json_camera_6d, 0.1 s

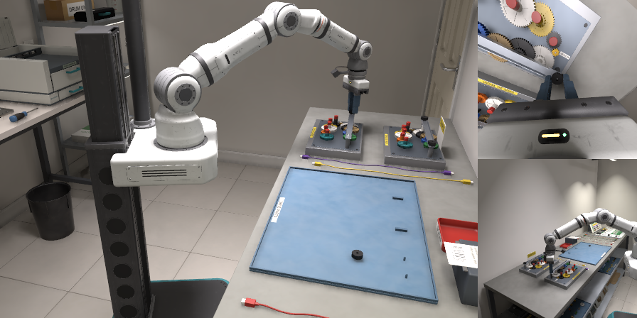R 437 -192 1656, 0 91 42, -29 -40 87, 23. Base. Camera 615, 0 -91 -42
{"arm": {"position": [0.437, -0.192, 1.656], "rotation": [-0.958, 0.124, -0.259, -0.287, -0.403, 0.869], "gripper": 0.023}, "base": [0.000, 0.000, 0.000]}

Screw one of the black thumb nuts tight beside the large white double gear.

{"arm": {"position": [0.435, -0.192, 1.655], "rotation": [-0.982, -0.076, 0.171, 0.188, -0.407, 0.894], "gripper": 0.000}, "base": [0.000, 0.000, 0.000]}
